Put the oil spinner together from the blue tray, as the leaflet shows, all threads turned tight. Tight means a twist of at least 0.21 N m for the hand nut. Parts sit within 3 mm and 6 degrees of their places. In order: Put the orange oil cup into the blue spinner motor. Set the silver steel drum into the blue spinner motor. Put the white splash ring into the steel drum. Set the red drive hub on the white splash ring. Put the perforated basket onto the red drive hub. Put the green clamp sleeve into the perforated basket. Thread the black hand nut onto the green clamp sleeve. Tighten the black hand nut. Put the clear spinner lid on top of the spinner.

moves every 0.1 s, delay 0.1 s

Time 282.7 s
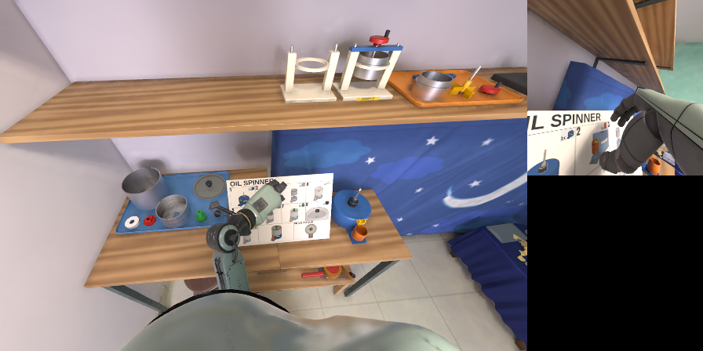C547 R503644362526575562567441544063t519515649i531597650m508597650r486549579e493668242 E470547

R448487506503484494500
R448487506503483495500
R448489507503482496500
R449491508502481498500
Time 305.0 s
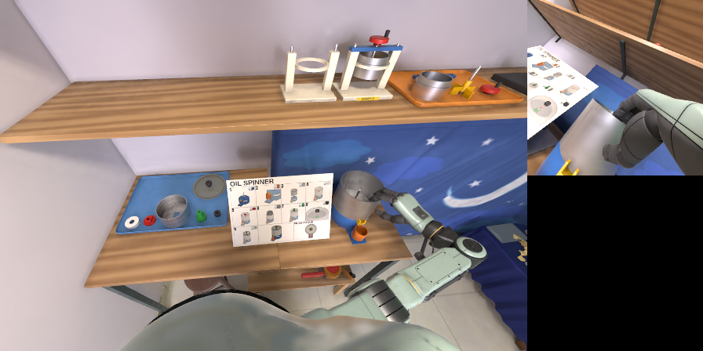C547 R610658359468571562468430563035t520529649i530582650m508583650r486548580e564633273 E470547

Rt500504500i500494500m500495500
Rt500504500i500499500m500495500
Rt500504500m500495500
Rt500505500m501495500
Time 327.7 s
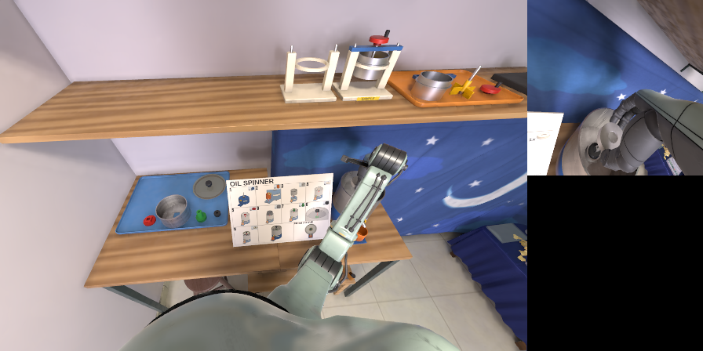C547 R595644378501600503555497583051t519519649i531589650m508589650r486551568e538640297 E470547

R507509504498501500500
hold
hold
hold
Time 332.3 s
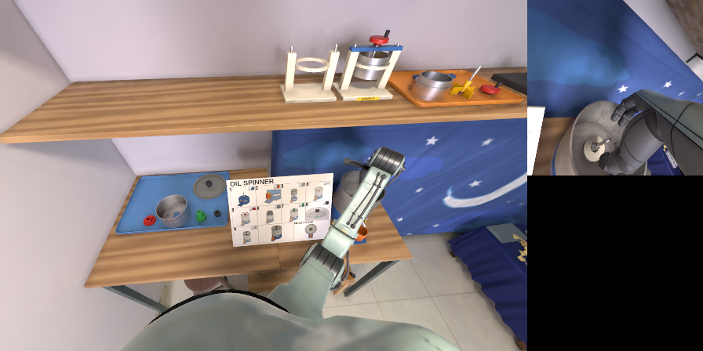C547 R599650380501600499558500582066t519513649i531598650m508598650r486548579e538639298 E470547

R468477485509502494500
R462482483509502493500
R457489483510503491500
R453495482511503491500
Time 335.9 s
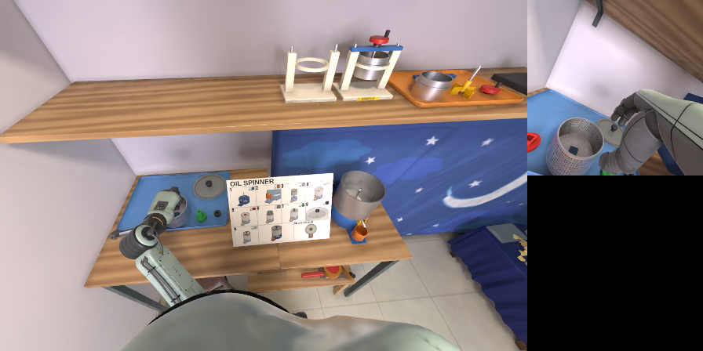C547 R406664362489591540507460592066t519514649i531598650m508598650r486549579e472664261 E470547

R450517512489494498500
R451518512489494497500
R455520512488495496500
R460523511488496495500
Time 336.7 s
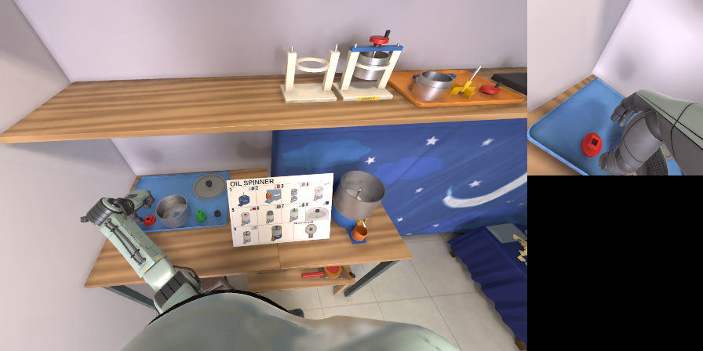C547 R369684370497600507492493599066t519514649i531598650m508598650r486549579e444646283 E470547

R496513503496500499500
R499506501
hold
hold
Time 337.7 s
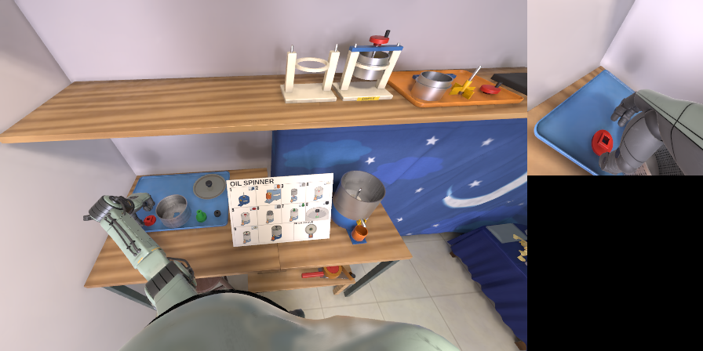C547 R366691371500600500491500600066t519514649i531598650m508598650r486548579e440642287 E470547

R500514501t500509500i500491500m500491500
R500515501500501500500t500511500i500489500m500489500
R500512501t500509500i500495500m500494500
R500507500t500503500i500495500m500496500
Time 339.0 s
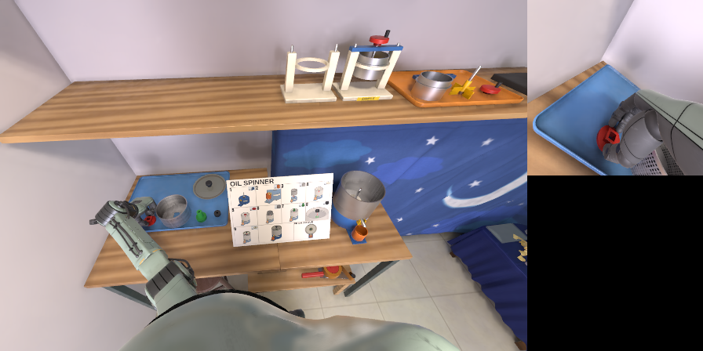C547 R367698371500600500492500600031t520530649i531581650m508580650r486548579e440642287 E470547

Rt500504500i500495500m500495500
Rt500504500i500495500m500495500
Rt500501500i500499500m500499500
Rt500505499i499499500m500498499
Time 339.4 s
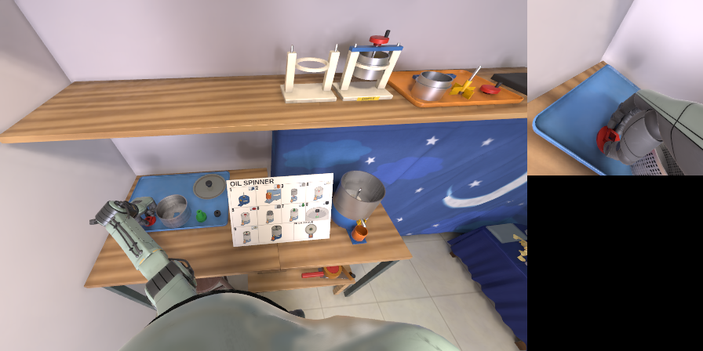C547 R367698371500600500492500600023t520533649i531576650m508575651r486548579e440642287 E470547

Rt501509498i499498499m500497498r500500497
Rt501511497i499496499m500495498r500500496
Ri500495498m500495498
Rt500511497i500494498m500494498r500500497
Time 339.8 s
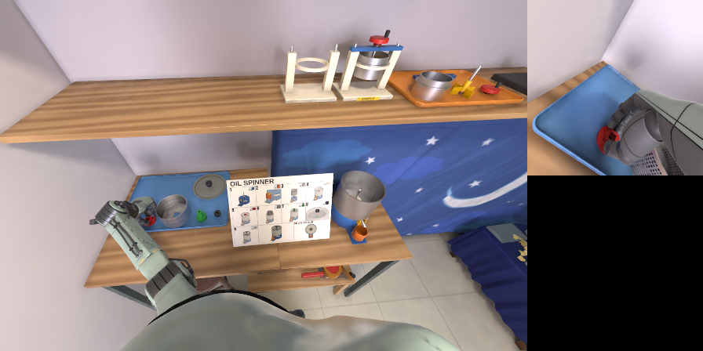C547 R367699371500600500492500600022t520535649i530576650m508575650r486549577e440642287 E470547

Rr500500497
Rr500500497
R500498500i499495499r500501497
R500492500r500501497
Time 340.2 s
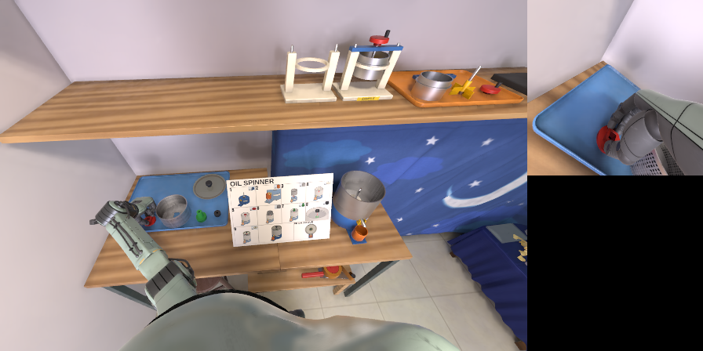C547 R367698371500600500492500600021t520535649i531576650m508575650r487549573e440642287 E470547

R500485499
R501477496502499501500r500501497
R503471492504498502500
R506469488505497504500
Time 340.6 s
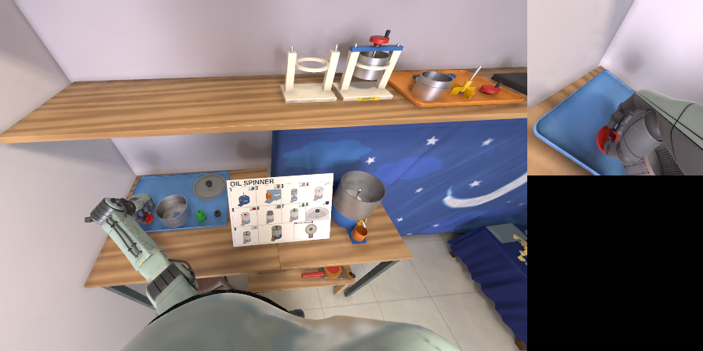C547 R367691370499600502491498600021t520535649i531576650m508575650r486550569e441643286 E470547

R509469485507497505500r500502499
R515472485508496506500
R524474486508495506500
R531476488509494506500
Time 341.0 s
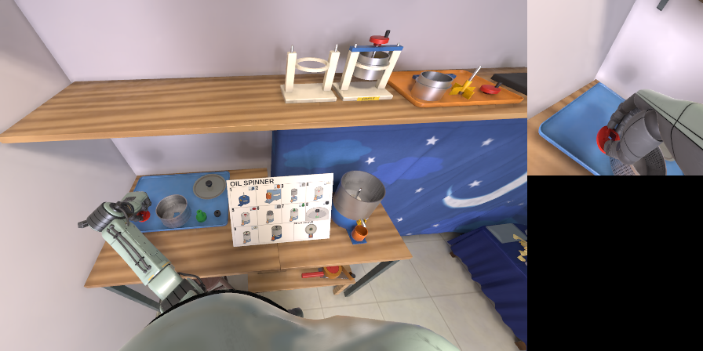C547 R371679365491599511487487598021t520535649i531576650m508575650r486552568e449651278 E470547

R539478490510493506500
R546481491510493506500
R550483492509493506500
R551484494508493506500
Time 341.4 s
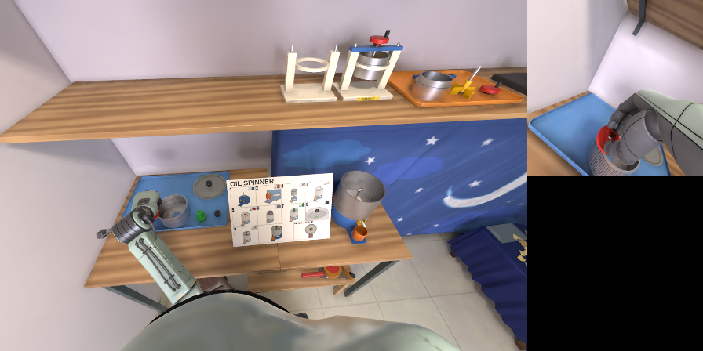C547 R389668360479594526478470593021t520535649i531576650m508575650r486552568e466661268 E470547

R552485495508493505500
R552486495507494504500
R552487495506494504500
R551487496506493504500
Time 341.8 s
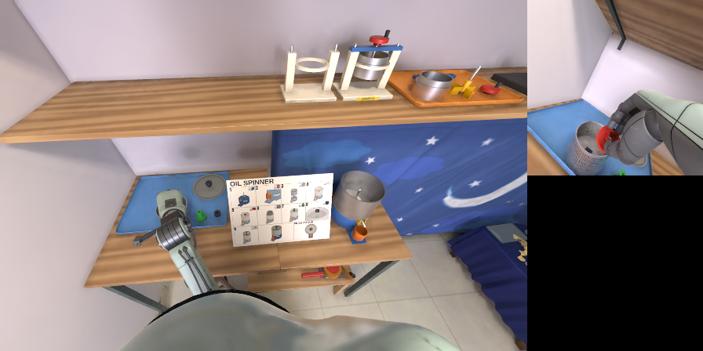C547 R412660358469589534471457586021t520535649i531576650m508575650r486552568e484667256 E470547

R549488496505494504500
R546489497504494503500
R543489497503494503500
R541490498503495502500
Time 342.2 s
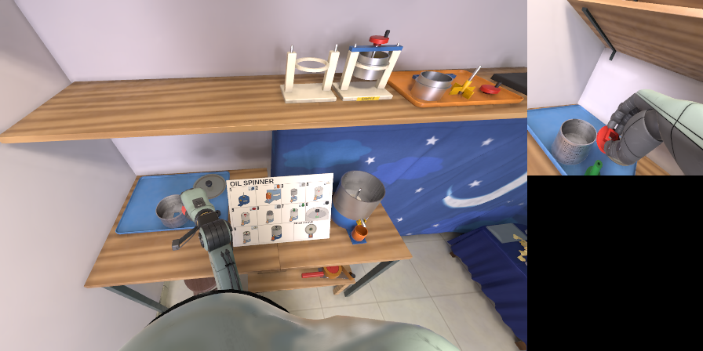C547 R432655356460584537465449579021t520535649i531576650m508575650r486552568e492668245 E470547

R541491498503496502500
R543491498502496502500
R545491498502497502500
R547492499503498501500
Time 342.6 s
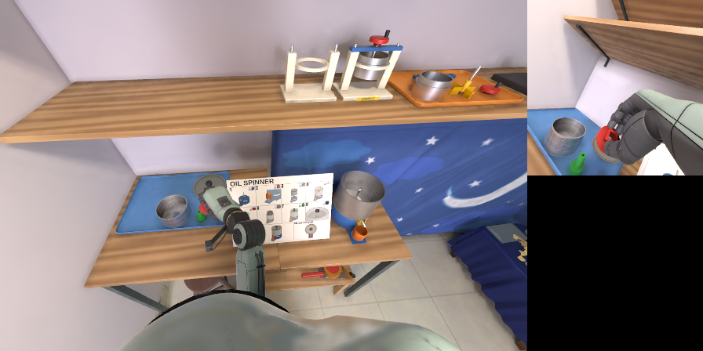C547 R451650355454581538462444574021t520535649i531576650m508575650r486552568e493668241 E470547

R549493500503500499500t502511498
R551493503502503498500
R551494506502505497500
R550495508502507495500
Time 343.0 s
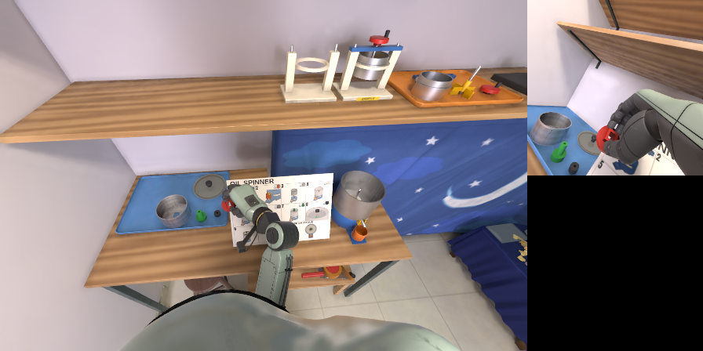C547 R470646355455579542463441571021t520535649i531576650m508575650r486552568e493668243 E470547

R550496509501509494500
R550495510500510493500
R550495510499511493500
R550495509498511492500
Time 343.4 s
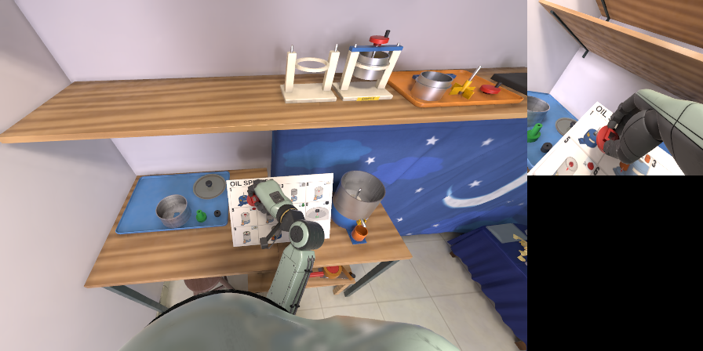C547 R496643359468581550468441574021t521535649i531576650m508575650r486552568e495668249 E470547

R550495509497510492500
R550494509496510493500
R550493509496510493500
R550493509496508493500
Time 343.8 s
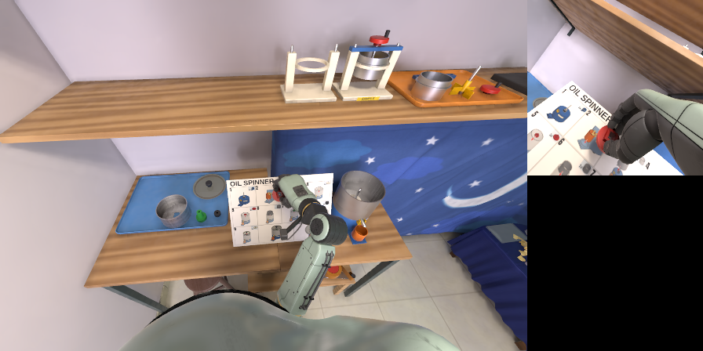C547 R519641362485585550474448581021t521535649i531576650m508575650r486552568e502666257 E470547

R551493509495507494500
R551494509494507495500t500511497
R550494509493506495500
R550493509492505496500
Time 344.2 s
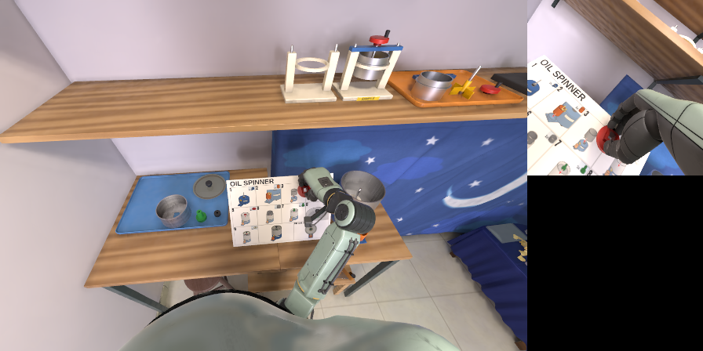C547 R542639365496590544478456587021t520535649i531576650m508575650r486552568e514662268 E470547

R550493510492504497500
R550494510491503497500
R551495510490503498500
R551497512489503499500
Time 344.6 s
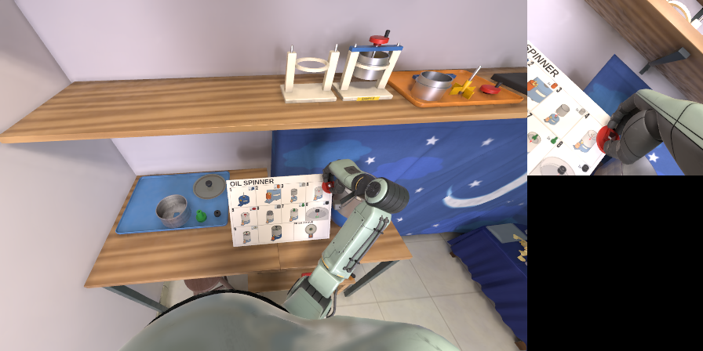C547 R561636369502594533481467593021t520535649i531576650m508575650r486552568e529654280 E470547

R550500513489503499500
R547505515489502500500
R544510516488502500500
R538516516489502500500
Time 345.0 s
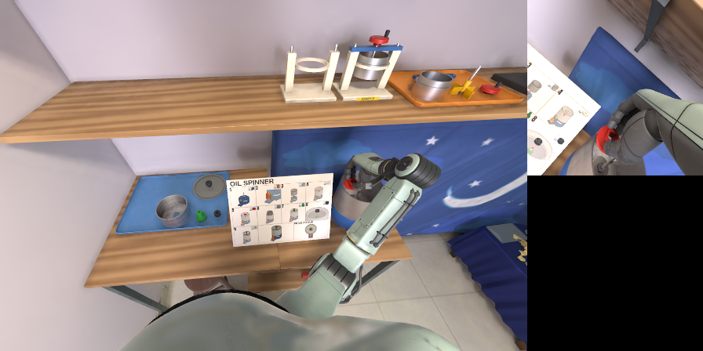C547 R586638374502599514484486598021t520535649i531576650m508575650r486552568e544640291 E470547

R531520514491502500500
R522519510493502500500
R514513507496501500500
R506507504
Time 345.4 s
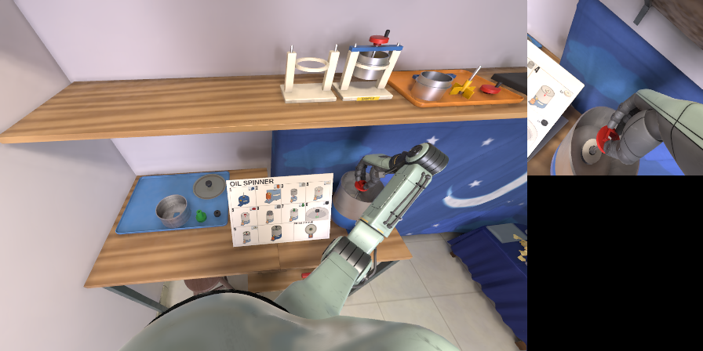C547 R599645379500600500487500599021t520535649i531576650m508575650r486552568e552629297 E470547

R501503501500501499500
R499501500
hold
hold
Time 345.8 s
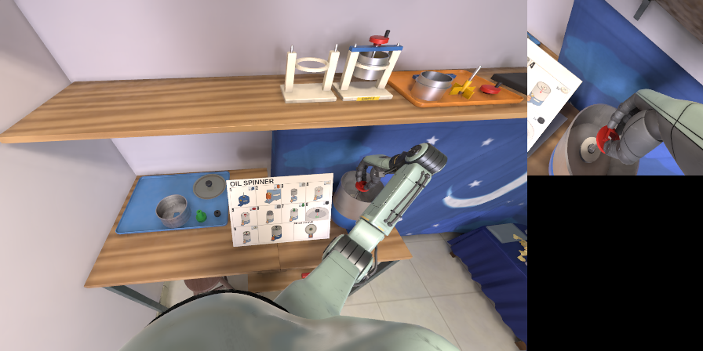C547 R600647380500600500487500599021t520535649i531576650m508575650r486552568e552628298 E470547

hold
hold
R500507500501499500500
R500515501501499501500
R500522501
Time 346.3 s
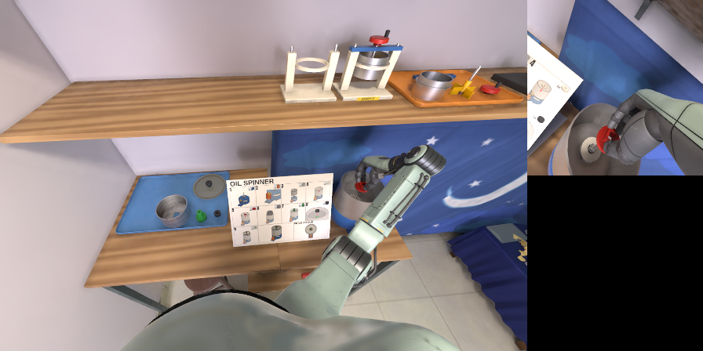C547 R600649380500600500487500599021t520535649i531576650m508575650r486552568e552629298 E470547

R500526500
R499529499
R499527500
R500519500
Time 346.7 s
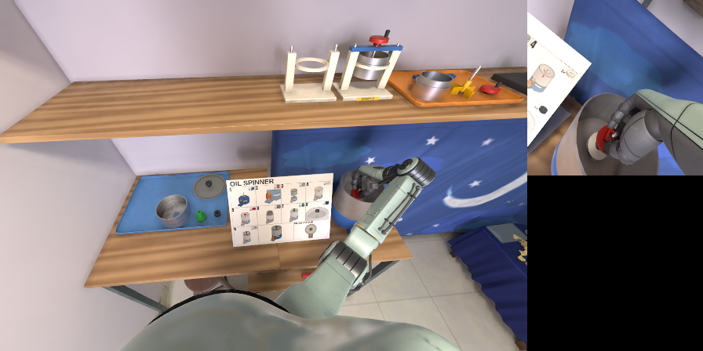C547 R600661380499600501487499599021t520535649i531576650m508575650r486552568e550632296 E470547

R500513500
R500509500
R500507500
R500507500
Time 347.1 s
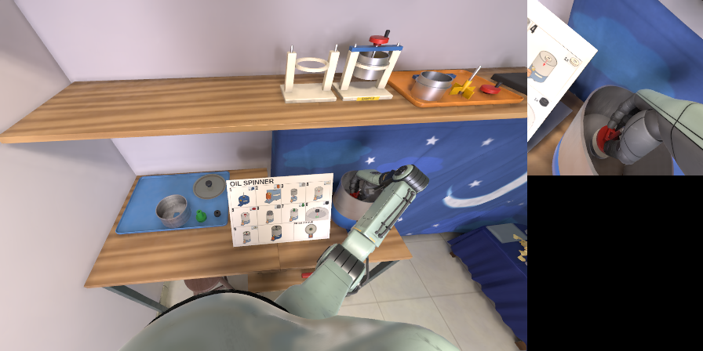C547 R600667380500600501487499599021t520535649i531576650m508575650r486552568e549634295 E470547

R500507500
R499505500
R499504500
hold
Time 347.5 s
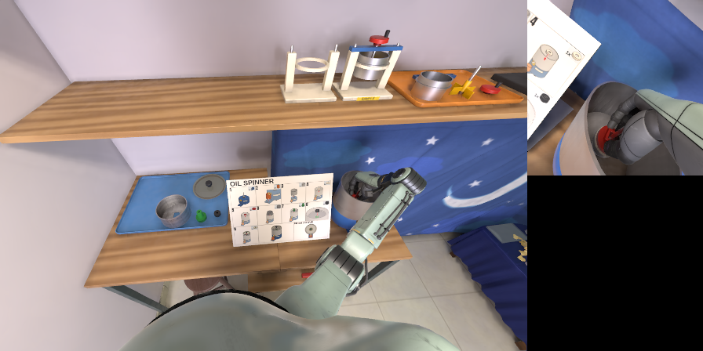C547 R600669380500600501487499599021t520535649i531576650m508575650r486552568e548635294 E470547

hold
R500501500t500508498i500496499m500496498
Rt500503500i500499500m500498500
Rt500499500i500501500m500501500
hold
Rt500499500i500501500m500501500
Rt500499500i500501500m500501500
Rt500497500i500503500m500503500
Rt500493500i500506500m500507500r500498503
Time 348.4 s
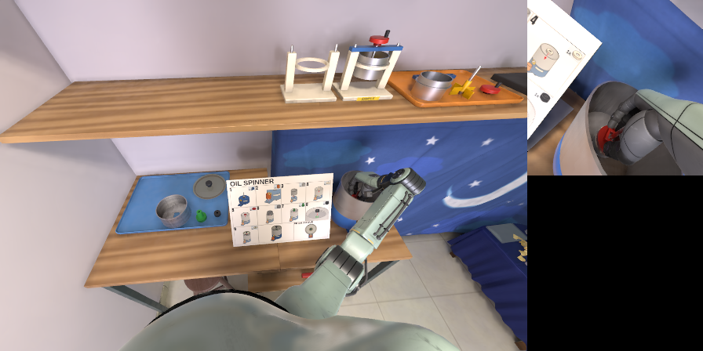C547 R600670380500600501487499599025t520533649i531578650m508577650r486552568e548635294 E470547

Rt500492500r500497507
Rt500496500m500505500r500497508
Rt500502500i500499500m500501500r500498507
R500494500t500501500i500502500m500504500r500499505
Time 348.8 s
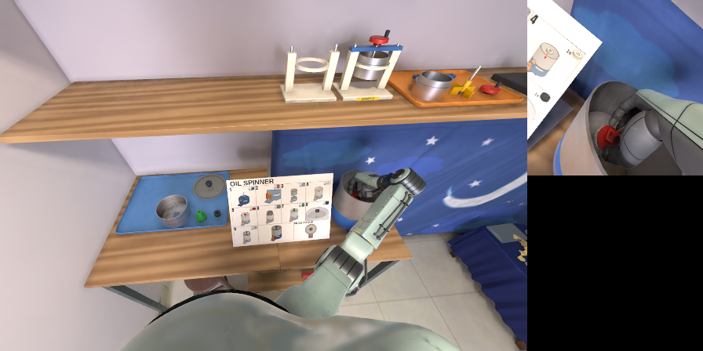C547 R600670380500600501487499599038t520526649i531583650m508583650r487549575e548635294 E470547

R500486500t500499500i500504500m500505500
R500473500m500504500r500500502
R500461500m500501500
R498455500
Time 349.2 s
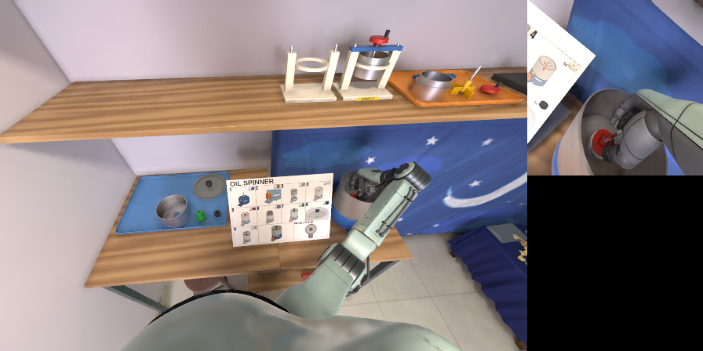C547 R600661380500600501487499599041t520526649i531587650m508588650r487548579e549634295 E470547

R493458500502500500500
R483461500505501500500
R472465499508503499500
R463469499511504499500
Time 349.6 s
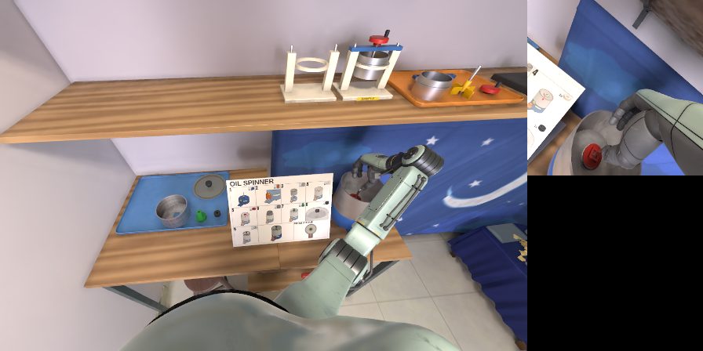C547 R595643380501600507488494599042t520526649i531587650m508587650r487548580e550631297 E470547

R456473499512503499500
R451478500511503500500
R449483500510503500500
R447488500509503500500
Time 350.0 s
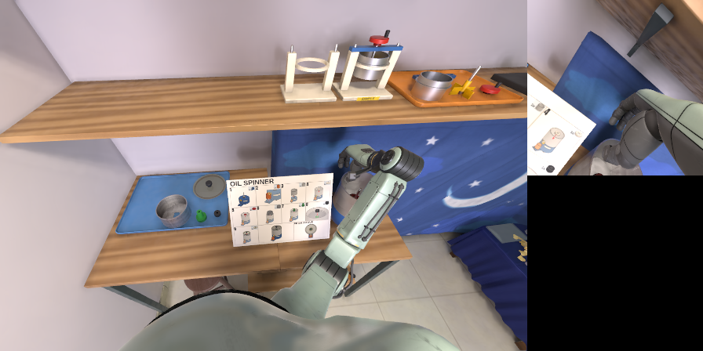C547 R575631381504597524493477597042t520526649i531587650m508587650r487548580e540641293 E470547

R446491500508502501500
R446494500507501501500
R446496500506501501500
R447497500505501502500
